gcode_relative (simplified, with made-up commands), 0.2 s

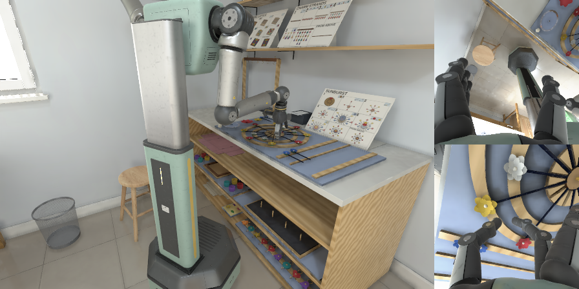R 386 -340 871, 11 2 -99, 99 8 11, 17, tips 0 -18 145, 23 103 129, 0 17 146, -23 103 129. L 410 330 1315, 0 0 -100, 0 -100 0, 126, tips 0 76 145, 23 -74 147, 0 -74 147, -23 -74 147. Base. Camera -786 -691 1308, 78 50 -38, 54 -84 -2

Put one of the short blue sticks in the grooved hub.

T1 G91 G1 X-28.7 Y-45.3 Z-0.3 A0.1 B0.3 C-11.0 S17.5
